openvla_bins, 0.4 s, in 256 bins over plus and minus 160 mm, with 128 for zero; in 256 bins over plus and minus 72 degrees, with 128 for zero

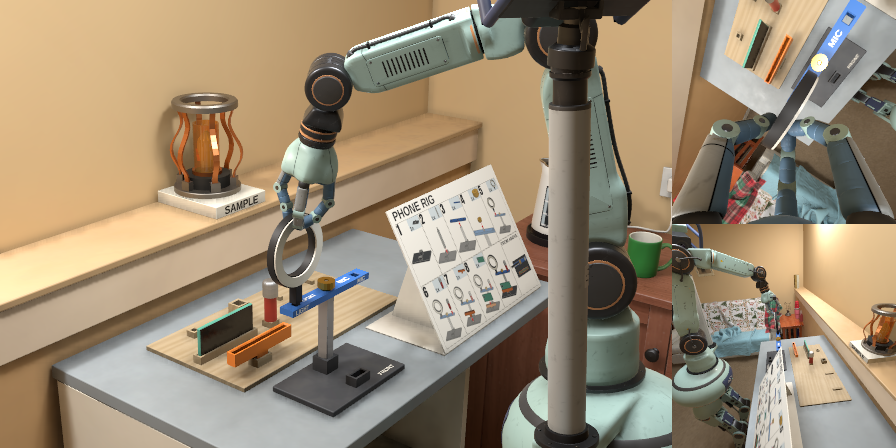R -64 -5 1546, -22 85 49, 76 46 -46, 9, tips 0 -17 146, 6 9 142, -5 9 142. Base. Camera 1719, 1 -94 -34

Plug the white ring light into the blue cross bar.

128 134 130 128 128 128 37 128 128 128 128 128 128 128 128 128 128 128 128
